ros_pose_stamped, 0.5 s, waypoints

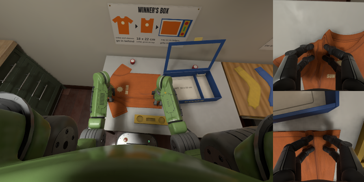R 408 -127 15, 1 0 -100, -100 1 -1, 25, tips 18 -21 146, 18 20 146, -18 20 145, -18 -20 146. L 409 219 15, 0 0 -100, 100 -1 0, 25, tips 18 21 146, 18 -20 146, -18 -19 146, -18 19 146. Base. Camera 93 4 789, 44 3 -90, 7 -100 0
right_pose: {position: {x: 0.4076, y: -0.1265, z: 0.0152}, orientation: {x: -0.705, y: 0.709, z: -0.003, w: 0.003}}
right_gripper: {position: 0.0250}
right_thumb: {thumb_x: 0.0184, thumb_y: -0.0213, thumb_z: 0.1458}
right_index: {index_x: 0.0184, index_y: 0.0196, index_z: 0.1455}
right_middle: {middle_x: -0.0184, middle_y: 0.0197, middle_z: 0.1454}
right_ring: {ring_x: -0.0184, ring_y: -0.0196, ring_z: 0.1455}
left_pose: {position: {x: 0.4091, y: 0.2191, z: 0.0154}, orientation: {x: 0.710, y: 0.704, z: 0.001, w: 0.002}}
left_gripper: {position: 0.0252}
left_thumb: {thumb_x: 0.0184, thumb_y: 0.0210, thumb_z: 0.1459}
left_index: {index_x: 0.0184, index_y: -0.0202, index_z: 0.1460}
left_middle: {middle_x: -0.0184, middle_y: -0.0186, middle_z: 0.1457}
left_ring: {ring_x: -0.0184, ring_y: 0.0190, ring_z: 0.1459}
base: {forward: 0.0000, left: 0.0000, turn_left: 0.000}

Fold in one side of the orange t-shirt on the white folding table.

right_pose: {position: {x: 0.4069, y: -0.1267, z: 0.0129}, orientation: {x: -0.705, y: 0.709, z: -0.002, w: 0.002}}
right_gripper: {position: 0.0137}
right_thumb: {thumb_x: 0.0184, thumb_y: -0.0142, thumb_z: 0.1434}
right_index: {index_x: 0.0184, index_y: 0.0086, index_z: 0.1417}
right_middle: {middle_x: -0.0184, middle_y: 0.0092, middle_z: 0.1417}
right_ring: {ring_x: -0.0184, ring_y: -0.0090, ring_z: 0.1420}
left_pose: {position: {x: 0.4083, y: 0.2191, z: 0.0128}, orientation: {x: 0.710, y: 0.704, z: 0.000, w: 0.000}}
left_gripper: {position: 0.0116}
left_thumb: {thumb_x: 0.0184, thumb_y: 0.0122, thumb_z: 0.1425}
left_index: {index_x: 0.0184, index_y: -0.0068, index_z: 0.1406}
left_middle: {middle_x: -0.0184, middle_y: -0.0080, middle_z: 0.1405}
left_ring: {ring_x: -0.0184, ring_y: 0.0072, ring_z: 0.1406}
base: {forward: 0.0002, left: -0.0001, turn_left: 0.000}
